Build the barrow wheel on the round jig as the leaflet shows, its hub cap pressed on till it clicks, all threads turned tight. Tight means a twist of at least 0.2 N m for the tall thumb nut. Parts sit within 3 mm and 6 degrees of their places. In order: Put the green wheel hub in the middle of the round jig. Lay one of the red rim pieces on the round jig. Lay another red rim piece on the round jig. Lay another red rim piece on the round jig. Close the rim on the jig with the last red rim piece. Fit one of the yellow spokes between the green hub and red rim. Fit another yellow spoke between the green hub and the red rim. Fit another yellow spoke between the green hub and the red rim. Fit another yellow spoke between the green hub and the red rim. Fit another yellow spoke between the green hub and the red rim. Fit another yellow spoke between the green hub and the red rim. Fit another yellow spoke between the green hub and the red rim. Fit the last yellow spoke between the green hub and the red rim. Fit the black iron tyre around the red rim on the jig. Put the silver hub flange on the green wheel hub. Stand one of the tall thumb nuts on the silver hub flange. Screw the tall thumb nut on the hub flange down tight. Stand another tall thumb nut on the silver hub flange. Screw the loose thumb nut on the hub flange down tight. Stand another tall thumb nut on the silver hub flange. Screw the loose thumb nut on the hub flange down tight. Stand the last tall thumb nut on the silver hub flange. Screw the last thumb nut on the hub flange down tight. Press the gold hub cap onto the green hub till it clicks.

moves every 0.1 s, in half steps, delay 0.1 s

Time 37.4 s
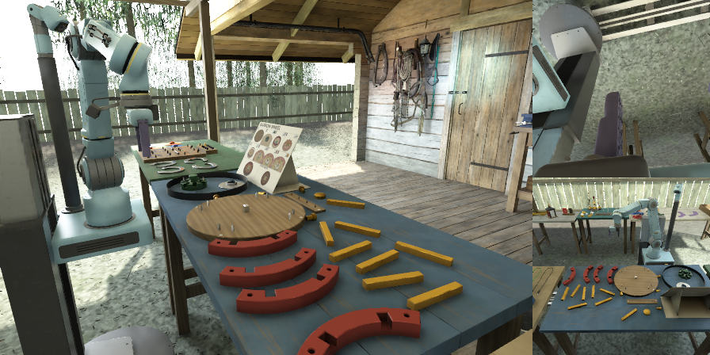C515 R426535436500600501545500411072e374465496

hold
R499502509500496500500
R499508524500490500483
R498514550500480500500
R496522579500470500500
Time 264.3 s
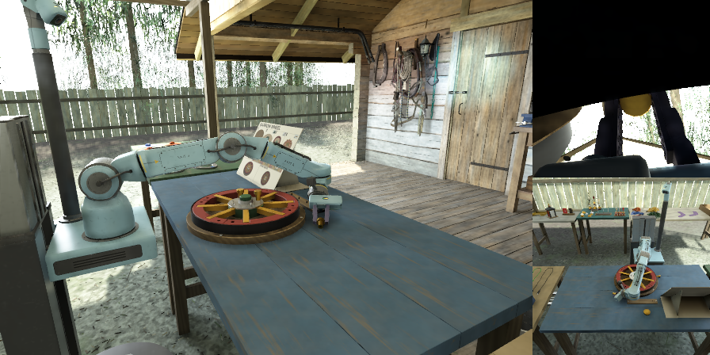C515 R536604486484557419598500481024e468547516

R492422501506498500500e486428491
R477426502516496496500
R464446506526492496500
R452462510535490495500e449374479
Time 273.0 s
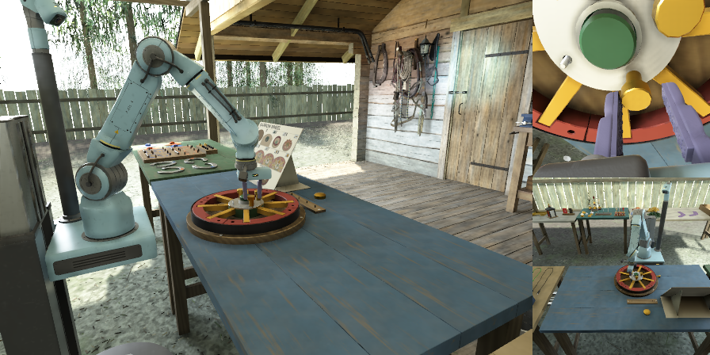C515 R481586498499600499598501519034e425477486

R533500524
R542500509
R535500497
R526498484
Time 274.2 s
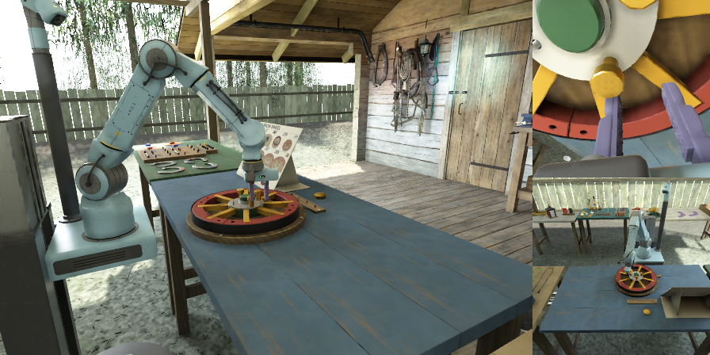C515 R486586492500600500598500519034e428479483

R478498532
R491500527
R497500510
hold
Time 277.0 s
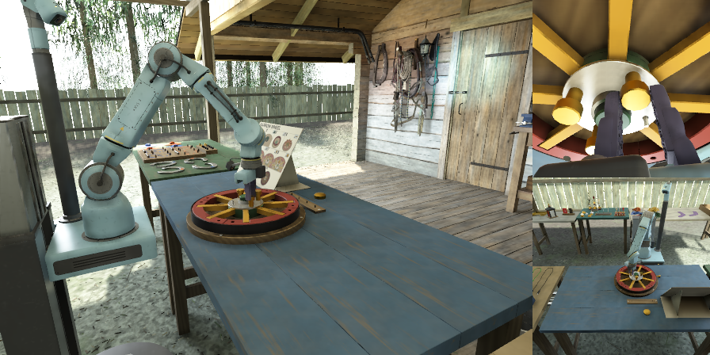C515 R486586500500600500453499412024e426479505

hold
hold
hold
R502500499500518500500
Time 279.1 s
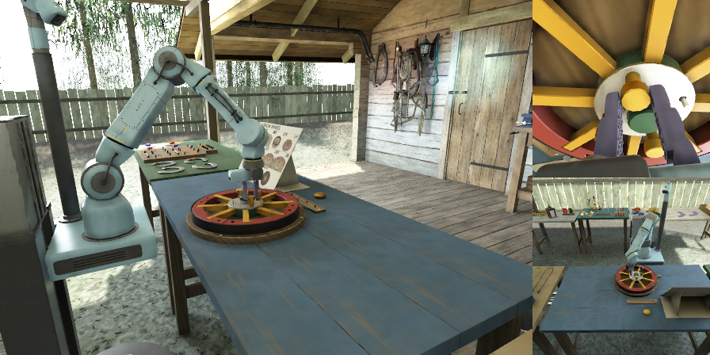C515 R487586498500600500406500467026e428482513

hold
R500500500
R503496501
R506482504
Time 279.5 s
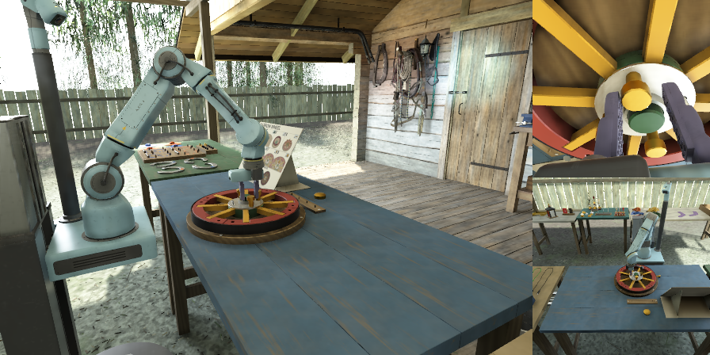C515 R488586498500600500406500467034e428482513

R507464506
R498446511497500499500
R486444525495500498500
R469464548488502496500
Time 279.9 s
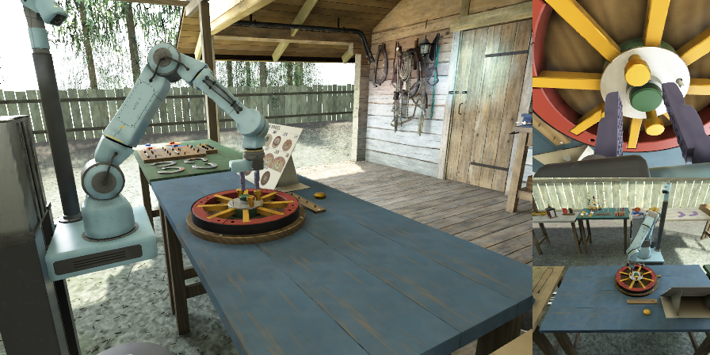C515 R488577500500600499406500467034e424479513

R458490568483502494500
R448506582480502493500
R443514586478504493500
R445516586478504493500
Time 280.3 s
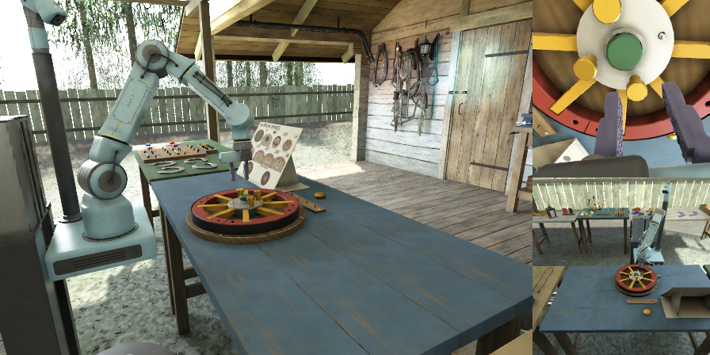C515 R476576518505599484405500469034e408476525

R445516586478504493500
R442516589478504493500
R444516588478504493500
R442516589478504493500
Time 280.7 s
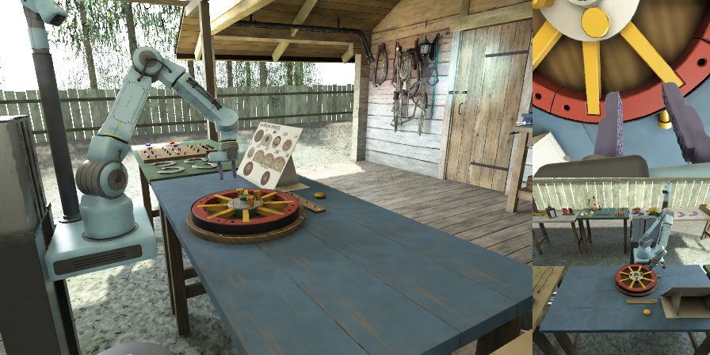C515 R465579535509595470404500471034e399478537

R444518588479504495500
R449520580481502495500
R456526569483502496500
R468534549489502498500
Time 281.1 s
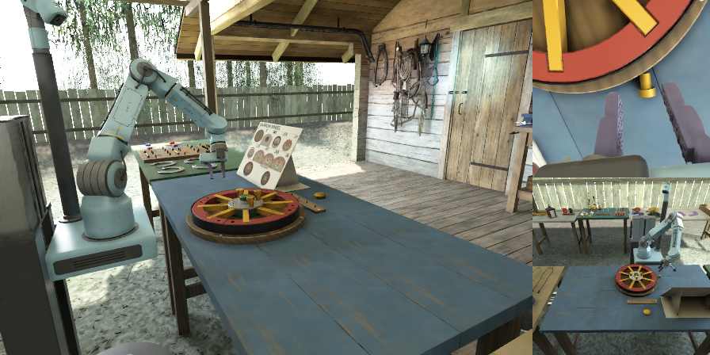C515 R452584555513587453404500474034e385489557

R484538525496502500500
R495534508
R499522503500500500500
hold
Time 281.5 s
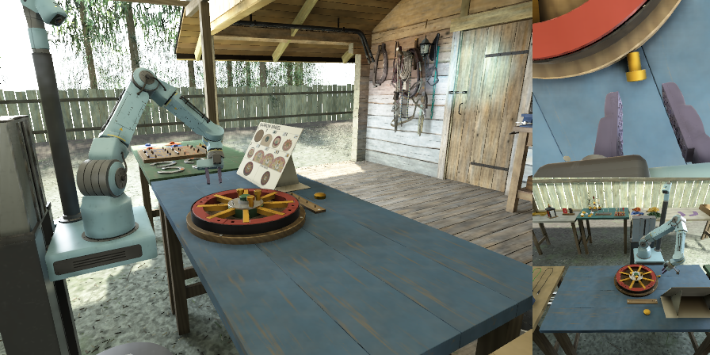C515 R450590558513586451403500475034e384493562

hold
hold
hold
R502498499498502501500
R504496499497504499500
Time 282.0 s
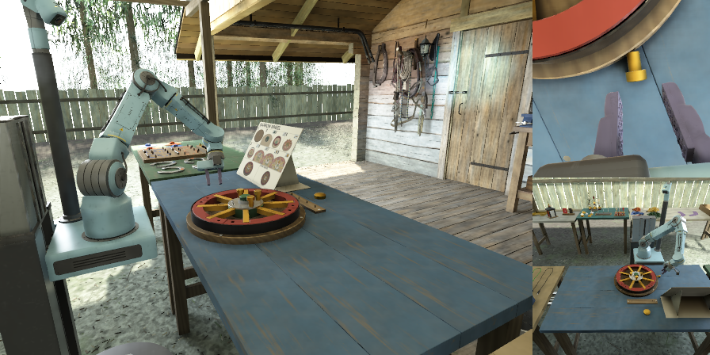C515 R450591558513586451403500475034e385494562

R504500499497504499500
R502506499
R503506501500502500500
hold
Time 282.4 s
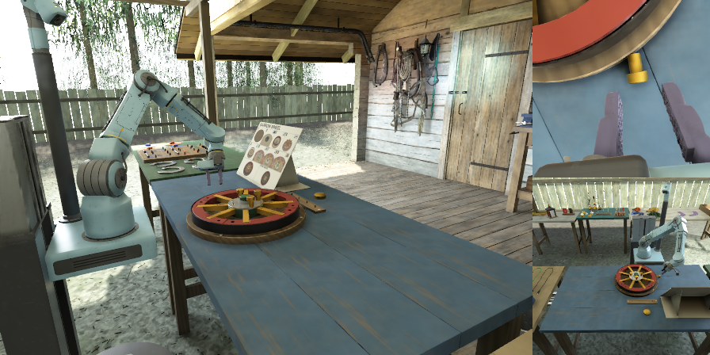C515 R450591558512585449403500477034e385495563

hold
hold
R500510496
R501522491
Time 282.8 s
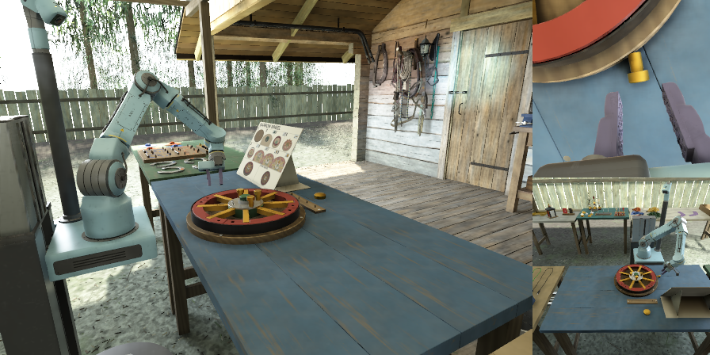C515 R451592558511586450403500478034e386496564

R500534489
R499542487
R499542487
R500538489
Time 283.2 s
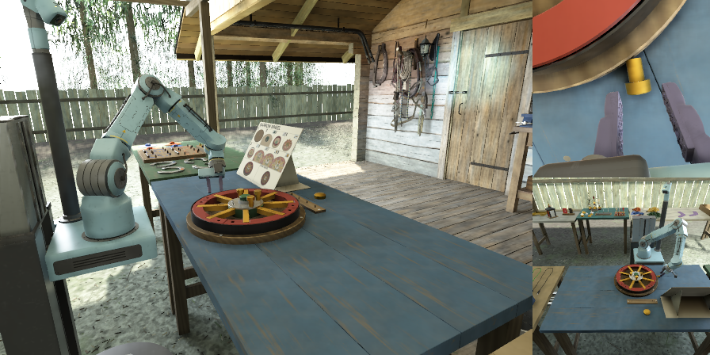C515 R451599555511585449403500478034e387499566

R499528492
R498520494500500500466
hold
R500502500
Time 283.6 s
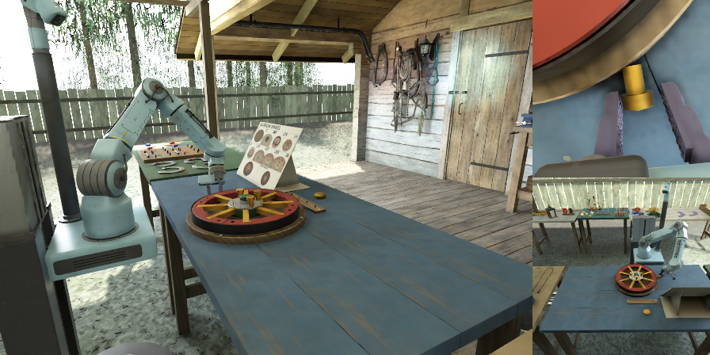C515 R450605554512585449403500478026e389502569

hold
hold
hold
R502496499
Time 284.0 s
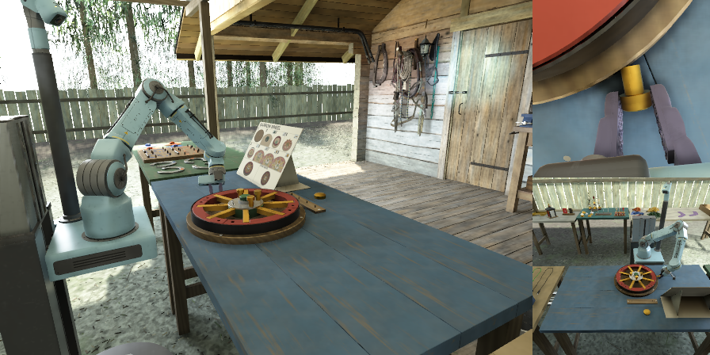C515 R450605554512585449403500478025e389502569

R502482499
R500464500
R499434498503502501500
R502412493507504502500
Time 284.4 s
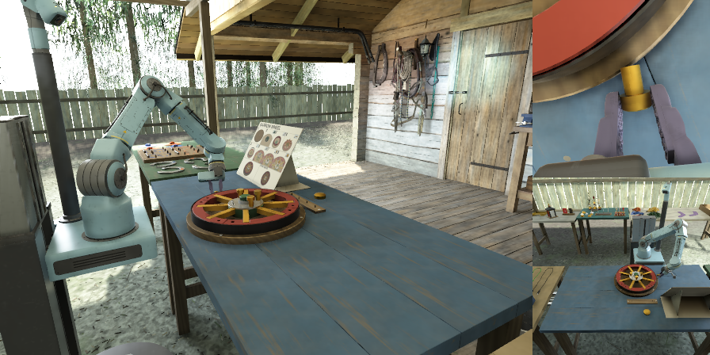C515 R451597554511586450402500478025e387497564

R509418473521508505500
R516438453539514506500
R523466437554518507500e545426384
R526484430563522508500e550442391
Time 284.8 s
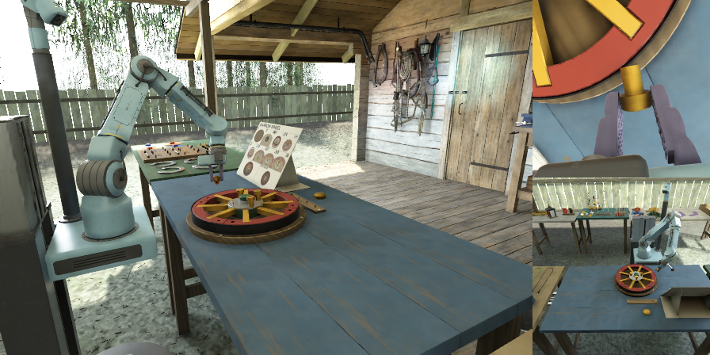C515 R453584547505595469401500486025e390484550

R529490431562522506500e550458401
R527488436559520503500e543470412
R525488437558520499500e541482424
R527488438557520497500e544492436
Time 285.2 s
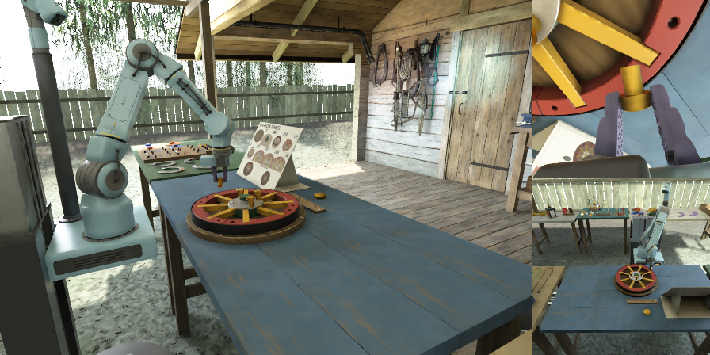C515 R459581532500599515400499502025e400474528

R530486439556518495500e549502449
R531484436557520493500e561512457
R529484437554518490500e570520464
R531484436555518487500e581530464
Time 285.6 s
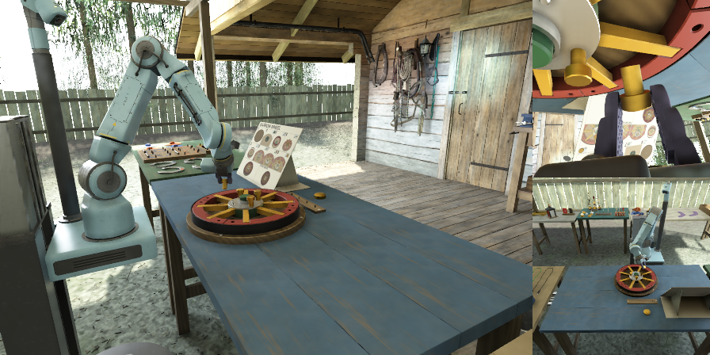C515 R466578518509584554402499518025e411474516

R531488436554518485500e588540457
R528500444546516486500e585542448
R520516458534512489500
R512524476521508494500
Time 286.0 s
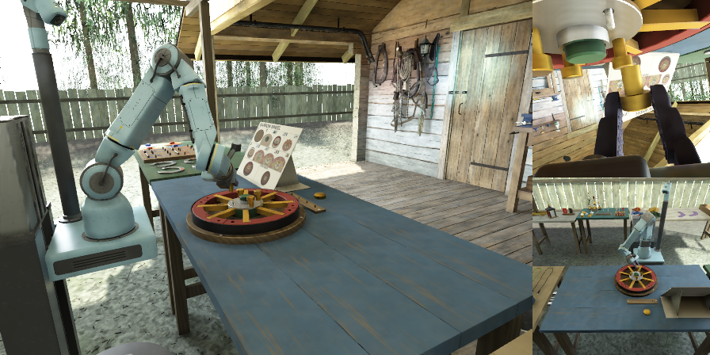C515 R472577505525557578405499530025e429481507

R503522492
R498514501
hold
hold
